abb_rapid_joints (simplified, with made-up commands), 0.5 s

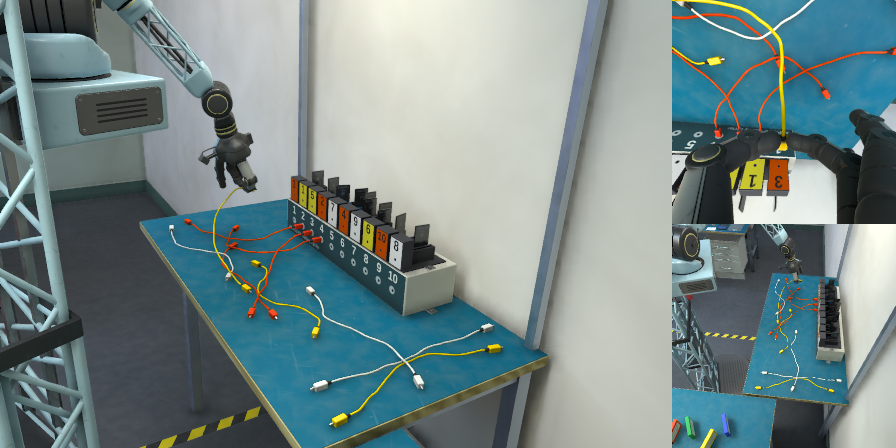R joints -58 73 -40 100 -90 -24 67, 714 285 982, 30 -5 -95, 28 96 4, 6, tips 0 -16 158, 30 94 176, 0 13 161, -30 94 176. Torso joints 843. Camera -370 -868 1493, 74 56 -37, 61 -79 4
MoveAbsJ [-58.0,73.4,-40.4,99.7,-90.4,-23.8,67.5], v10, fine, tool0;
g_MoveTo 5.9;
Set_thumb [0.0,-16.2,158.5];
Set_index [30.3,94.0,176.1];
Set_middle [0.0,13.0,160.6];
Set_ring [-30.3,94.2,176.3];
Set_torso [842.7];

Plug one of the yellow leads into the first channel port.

MoveAbsJ [-56.2,87.7,-39.9,87.1,-73.5,-13.8,58.1], v300, fine, tool0;
g_MoveTo 0.0;
Set_thumb [0.0,-6.3,152.5];
Set_index [30.3,94.7,176.2];
Set_middle [0.0,-3.0,150.6];
Set_ring [-30.3,94.3,176.2];
Set_torso [846.2];
